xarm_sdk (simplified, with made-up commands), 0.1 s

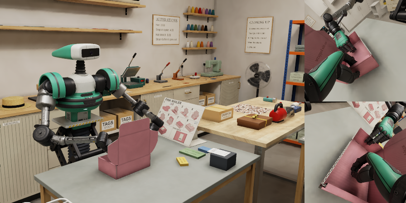R 442 -51 17, 1 0 -100, 2 100 0, 0, tips 15 41 123, 23 53 124, 6 56 125, -10 41 65, -22 39 58. L 447 116 52, 0 -15 -99, 2 99 -15, 5, tips 15 -35 123, 24 -55 125, 7 -56 124, -10 -43 56, -22 -42 51. Base. Camera 1655 -1031 726, -68 70 -21, 72 70 1
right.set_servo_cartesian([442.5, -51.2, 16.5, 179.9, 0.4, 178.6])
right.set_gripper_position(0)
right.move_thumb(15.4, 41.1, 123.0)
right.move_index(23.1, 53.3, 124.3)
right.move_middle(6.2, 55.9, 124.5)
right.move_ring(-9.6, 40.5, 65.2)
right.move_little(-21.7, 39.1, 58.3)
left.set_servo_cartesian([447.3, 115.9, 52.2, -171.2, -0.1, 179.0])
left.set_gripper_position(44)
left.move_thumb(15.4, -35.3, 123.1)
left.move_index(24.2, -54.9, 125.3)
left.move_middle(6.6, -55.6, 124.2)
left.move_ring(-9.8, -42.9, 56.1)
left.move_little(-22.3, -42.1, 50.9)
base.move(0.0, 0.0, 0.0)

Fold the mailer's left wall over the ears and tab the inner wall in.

right.set_servo_cartesian([441.1, -52.5, 7.5, 180.2, -0.1, 178.9])
right.set_gripper_position(33)
right.move_thumb(14.6, 37.3, 124.2)
right.move_index(23.6, 55.9, 125.0)
right.move_middle(6.7, 56.0, 125.2)
right.move_ring(-9.7, 40.6, 65.4)
right.move_little(-20.6, 39.3, 57.8)
left.set_servo_cartesian([448.1, 117.4, 43.0, -174.2, -0.4, 179.1])
left.set_gripper_position(0)
left.move_thumb(15.3, -42.7, 121.0)
left.move_index(22.6, -47.9, 122.7)
left.move_middle(6.2, -51.2, 122.3)
left.move_ring(-9.9, -43.1, 56.9)
left.move_little(-22.0, -42.2, 50.7)
base.move(-0.1, 0.0, 0.0)
